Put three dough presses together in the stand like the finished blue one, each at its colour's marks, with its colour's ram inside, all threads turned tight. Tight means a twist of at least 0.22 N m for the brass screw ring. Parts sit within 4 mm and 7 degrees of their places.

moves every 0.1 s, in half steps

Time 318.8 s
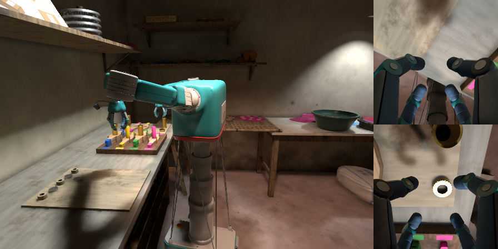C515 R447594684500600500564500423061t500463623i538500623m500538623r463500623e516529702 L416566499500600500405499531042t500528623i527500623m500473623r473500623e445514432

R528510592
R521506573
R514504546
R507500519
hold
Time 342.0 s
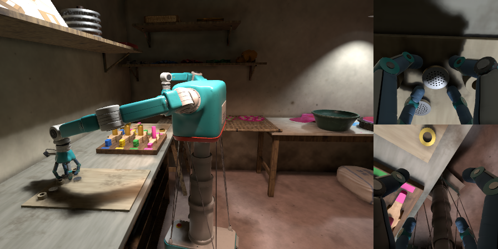C515 R462569658500600501594500465086t500450623i551500623m500550623r450500623e519518701 L358619479499600499433500574048t500531623i531500623m500469623r469500623e424546455

Lr509500500
Lt500496500i496500500m500504500r504500500
Lt500496500i496500500m500504500r504500500
Lt500496500i496500500m500504500r503500500
Lt500496500i496500500m500504500
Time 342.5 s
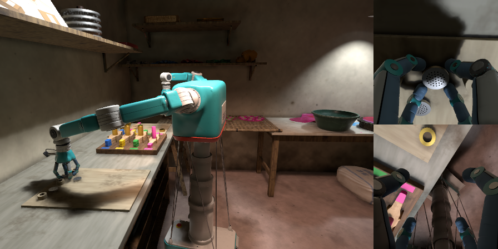C515 R462569658500600501594500466086t500450623i551500623m500550623r450500623e519518701 L358619479499600500433500574036t500524623i525500623m500475623r476500623e424546455

Lt500499500i499500500m500501500r501500500
Lt500495499i493500498m500507498r507500498
Lt500491497i487500495m500513495r514500495
Lt500489495i484500493m500516493r516500493
L504498499m500514494
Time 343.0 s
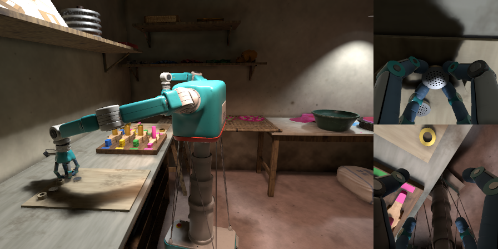C515 R461569658500600501594500466086t500450623i551500623m500550623r450500623e519518701 L358620479499600500433500574029t500521622i522500622m500479622r479500622e424547455

L504496499t500491496i486500494
L503480501
L505456507
L510442528
L524442562
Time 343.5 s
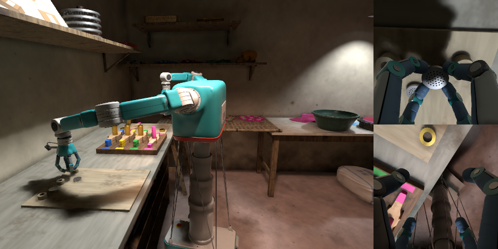C515 R462569657500600501594500465086t500450623i551500623m500550623r450500623e519518701 L359611484499600499433500574029t500521622i522500622m500479622r479500622e424543454

L532452586e493470509
L536462596
L536470598
L539470599
L539470599
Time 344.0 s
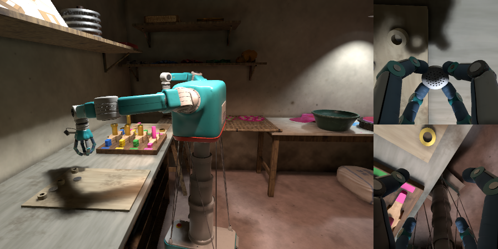C515 R461569657500600501594500465086t500450623i551500623m500550623r450500623e519518701 L369602511499600499433500574029t500521622i522500622m500479622r479500622e421537459

L537470599
L537470599501500497500
L536470598
L539470599
L539470599
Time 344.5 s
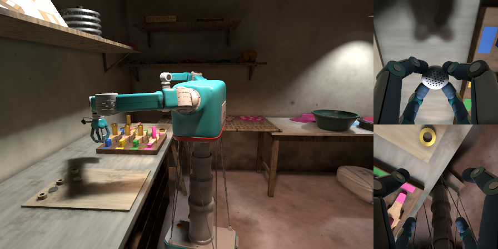C515 R461569658500600501594500466086t500450623i551500623m500550623r450500623e519518701 L379594538500600500433500574029t500521622i522500622m500479622r479500622e416535474

L536470598
L536470598
L537470599
L537470599
L539470599
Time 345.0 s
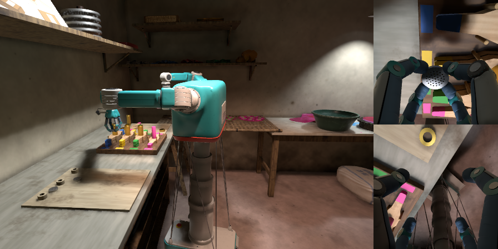C515 R461569658500600501594500465086t500450623i551500623m500550623r450500623e519518701 L389587566500600500433500574029t500521622i522500622m500479622r479500622e414532496

L538470597
L539470599
L536470598501500502500
L532472586
L526478569
